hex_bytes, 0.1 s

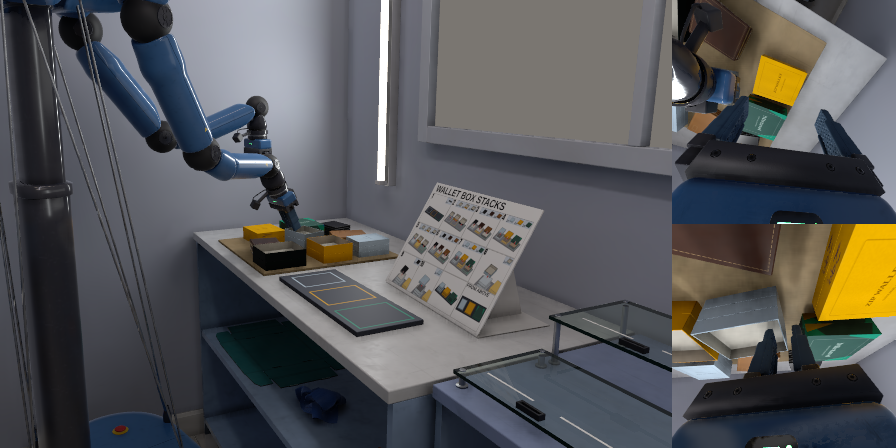R -136 436 1986, 33 90 29, -65 -1 76, 24. L -255 287 2058, 0 100 0, -65 0 76, 94. Base. Camera 513, 0 21 98, 100 -1 0

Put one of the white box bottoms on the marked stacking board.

800800800800800800BFE800800800800800800000800800800
